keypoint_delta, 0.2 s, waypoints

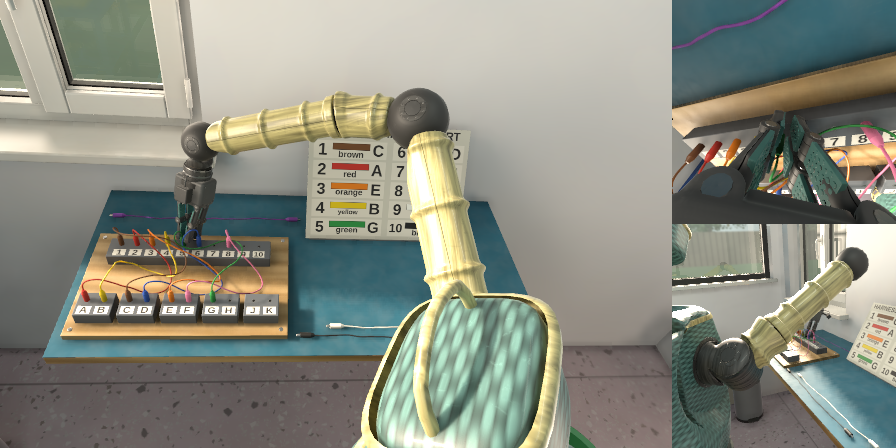R -274 859 835, -15 94 -30, 89 -1 -46, 11. Base. Camera 931, 7 69 72, 100 -10 0

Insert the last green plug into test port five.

R500498500486501506513501492 B500500500
